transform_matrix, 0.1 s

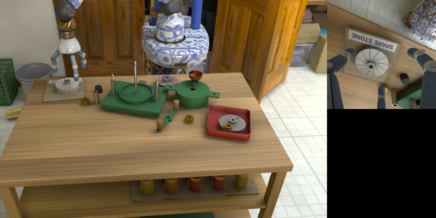R 373 -441 73, 4 -4 -100, 13 99 -3, 119, tips 0 -67 146, 59 34 147, -58 34 147. Base. Camera 1601 -176 761, -80 8 -59, 8 100 2
matrix: -0.990 0.133 0.042 0.373 0.132 0.991 -0.036 -0.441 -0.046 -0.030 -0.998 0.073; gripper: 0.119; thumb: 0.000 -0.067 0.146; index: 0.059 0.034 0.147; middle: -0.058 0.034 0.147
base: 0.000 0.000 0.000

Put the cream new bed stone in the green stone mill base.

matrix: -0.990 0.132 0.042 0.376 0.130 0.991 -0.036 -0.442 -0.047 -0.030 -0.998 0.050; gripper: 0.120; middle: -0.059 0.034 0.146
